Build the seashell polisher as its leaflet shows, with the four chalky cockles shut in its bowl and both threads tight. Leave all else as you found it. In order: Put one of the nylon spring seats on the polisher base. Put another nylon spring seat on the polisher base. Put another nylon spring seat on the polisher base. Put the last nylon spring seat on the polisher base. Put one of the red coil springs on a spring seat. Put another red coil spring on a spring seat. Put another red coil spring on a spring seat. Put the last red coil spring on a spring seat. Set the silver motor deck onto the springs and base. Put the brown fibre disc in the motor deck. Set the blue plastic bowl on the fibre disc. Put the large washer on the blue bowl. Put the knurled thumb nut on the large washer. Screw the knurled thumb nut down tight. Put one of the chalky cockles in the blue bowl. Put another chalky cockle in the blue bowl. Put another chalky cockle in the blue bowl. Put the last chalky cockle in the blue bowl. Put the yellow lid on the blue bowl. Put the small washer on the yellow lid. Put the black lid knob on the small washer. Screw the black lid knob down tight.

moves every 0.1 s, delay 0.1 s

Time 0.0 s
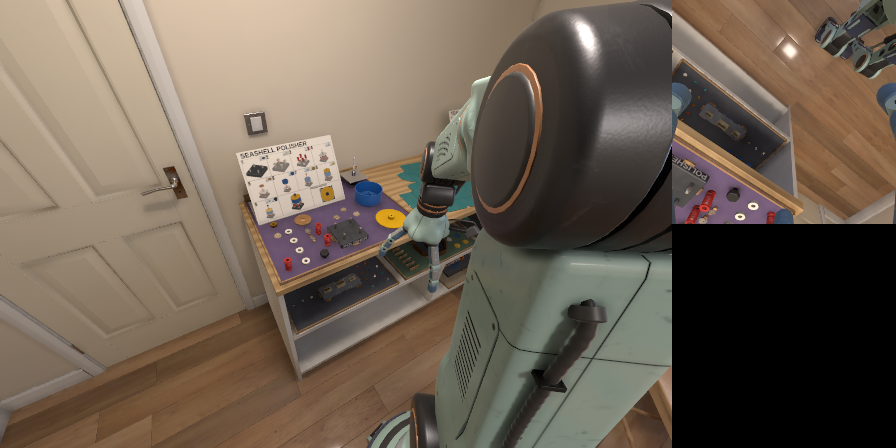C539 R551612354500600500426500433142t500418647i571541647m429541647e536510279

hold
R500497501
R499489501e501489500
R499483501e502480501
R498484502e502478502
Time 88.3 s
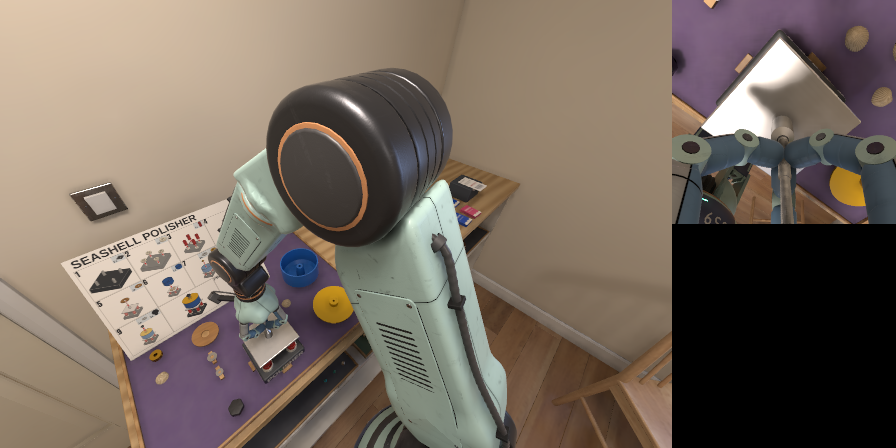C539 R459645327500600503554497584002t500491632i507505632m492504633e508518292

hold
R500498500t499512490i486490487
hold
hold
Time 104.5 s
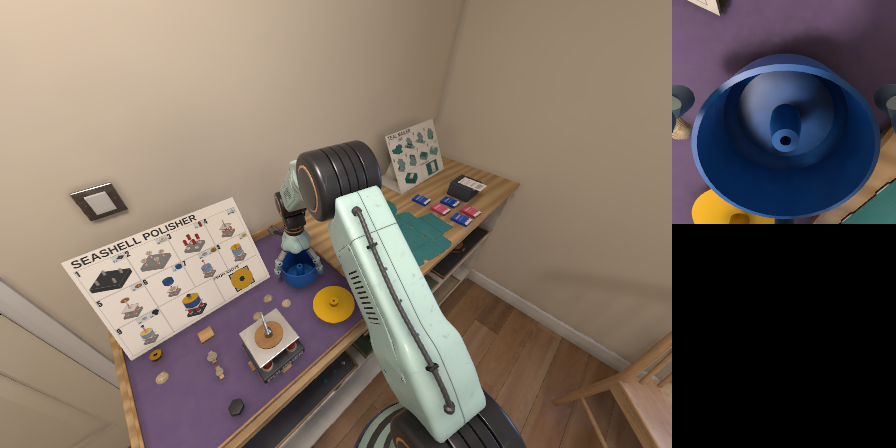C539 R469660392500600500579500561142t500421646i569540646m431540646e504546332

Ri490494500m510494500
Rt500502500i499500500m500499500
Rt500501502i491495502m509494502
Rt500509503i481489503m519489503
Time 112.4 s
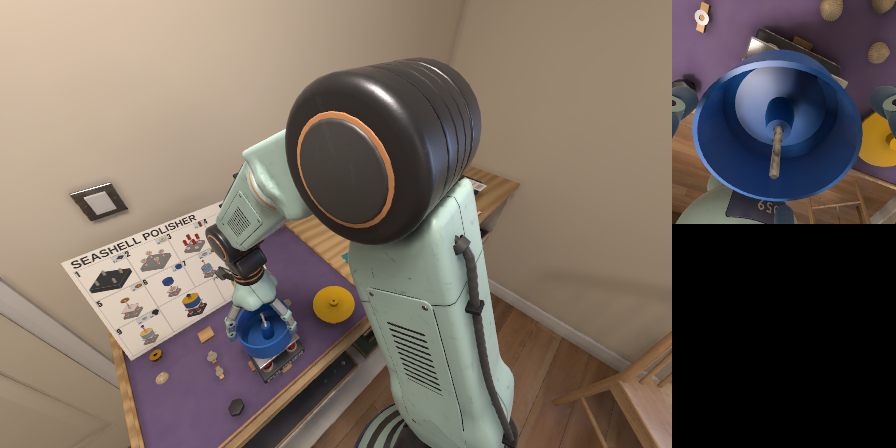C539 R461635328503600497579500561136t500423647i566538647m434538647e512517291

R500489500
R500496500
hold
hold
R500497500t500511500i491495500m509494500
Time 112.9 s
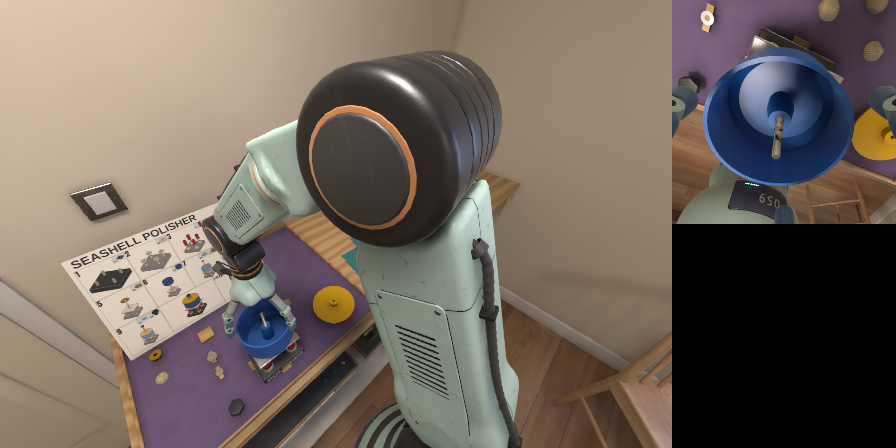C539 R461631328503600497579500561136t500423647i566538647m434538647e514516289

R500494500t500512500i490495500m510494500
R499492500t500511500i491495500m510494500
R498491500500499500500t500506500i491495500m510494500
R497490499t500504500i491495500m510494500
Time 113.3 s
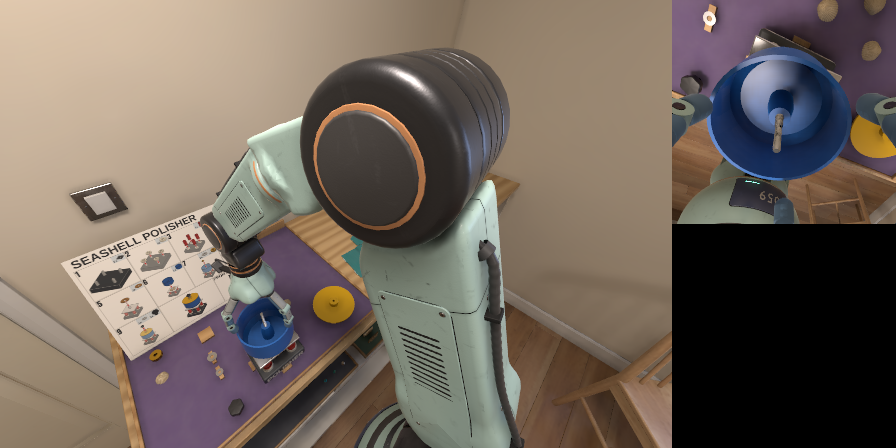C539 R460629328503600497579500561115t500435647i557533647m443533647e515515289

R494490499500498500500t500504500i491495500m510494500
R490490499500497500500t500506500i491495500m510494500
R486491498500497500500t500508500i490494500m510494499
R482493497500497500500t500509500i490494499m510494496
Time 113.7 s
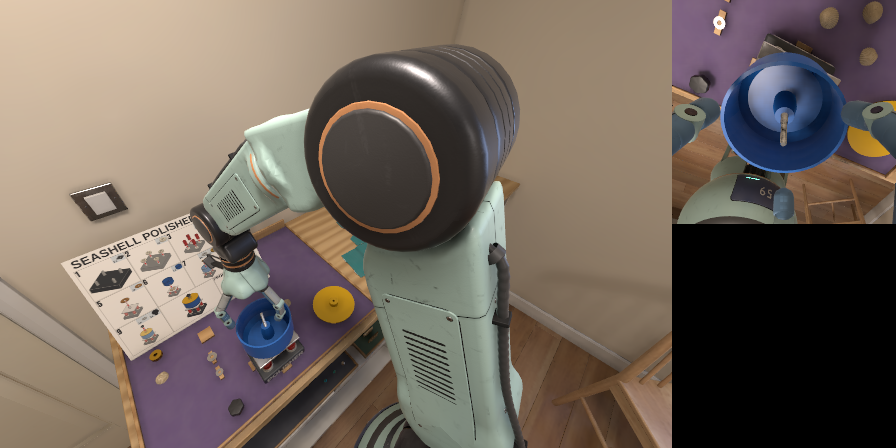C539 R458624327503600497577500564094t500440647i547527647m455526647e515515288

R480495496500496500500t500509500i490494494m511494491
R477497497500495501500t500508500i490494489m512493487
R476499496500494501500t500510496i489494487m510494490
R476502496500494500500t500512492i490494491m509495494
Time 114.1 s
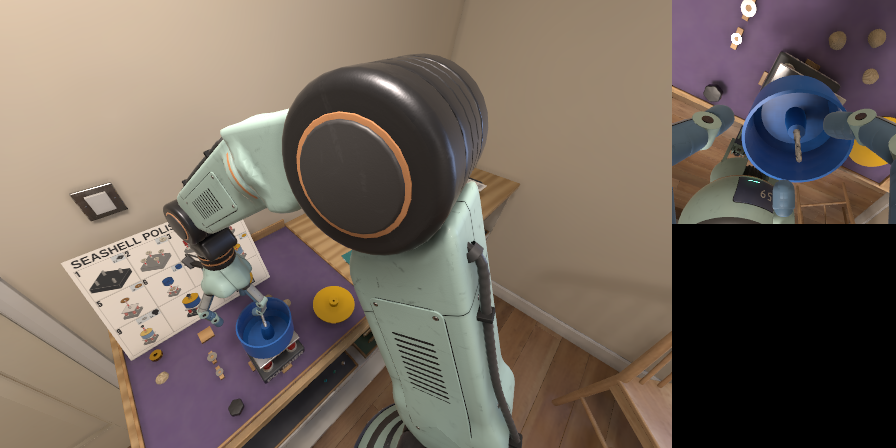C539 R449622325503600497573500568066t500451647i534519642m469518638e511516288

R477505496500494501500t500512489i490494495m509495498
R478508496500493501500t500512489i491495498m505497499
R478510496500493501500t500510493i495497500m505498500
R479512497500493501500t500507497i496498500m503499500
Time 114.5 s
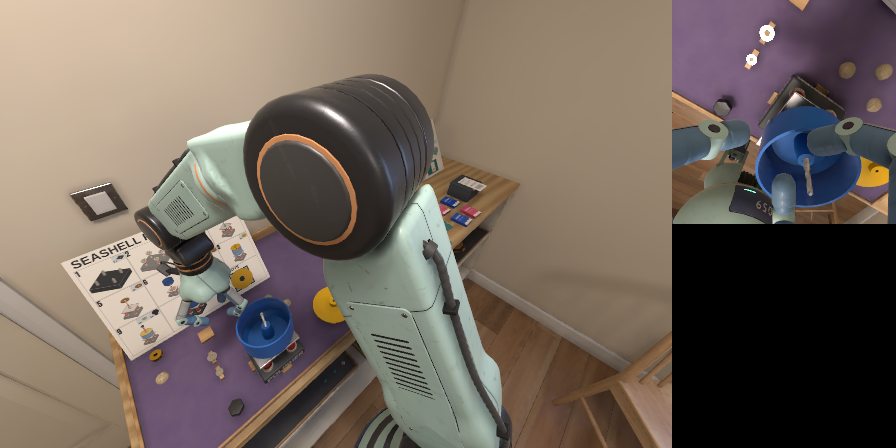C539 R439624323503600498566500575039t500467636i522513633m479512632e504519290

R480515497500493501500t500506499m502499500
R483517497501493501500t500505500
R485519497501493501500t500505500
R486520497500493501500t500503499i499499499m501499499
